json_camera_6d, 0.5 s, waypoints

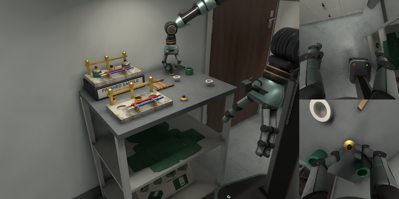R 133 -193 1403, 6 88 46, -94 -10 32, 22, tips 0 -20 145, 12 19 147, -12 19 147. L 240 85 589, -35 88 32, -29 -43 85, 126, tips 0 75 145, 12 -74 147, -12 -74 147. Base. Camera 534, -6 -88 -46
{"right": {"position": [0.133, -0.193, 1.403], "rotation": [-0.324, 0.458, -0.828, -0.944, -0.097, 0.316], "gripper": 0.022, "thumb": [0.000, -0.020, 0.145], "index": [0.012, 0.019, 0.147], "middle": [-0.012, 0.019, 0.147]}, "left": {"position": [0.240, 0.085, 0.589], "rotation": [-0.891, -0.200, -0.408, -0.295, -0.429, 0.854], "gripper": 0.126, "thumb": [0.000, 0.075, 0.145], "index": [0.012, -0.074, 0.147], "middle": [-0.012, -0.074, 0.147]}, "base": [0.000, 0.000, 0.000]}

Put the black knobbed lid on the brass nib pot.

{"right": {"position": [0.135, -0.175, 1.410], "rotation": [-0.320, 0.458, -0.829, -0.945, -0.094, 0.313], "gripper": 0.007, "thumb": [0.000, -0.013, 0.145], "index": [0.012, 0.010, 0.147], "middle": [-0.012, 0.010, 0.147]}, "left": {"position": [0.240, 0.085, 0.589], "rotation": [-0.891, -0.199, -0.408, -0.295, -0.430, 0.853], "gripper": 0.126, "thumb": [0.000, 0.075, 0.145], "index": [0.012, -0.074, 0.147], "middle": [-0.012, -0.074, 0.147]}, "base": [0.000, 0.000, 0.000]}
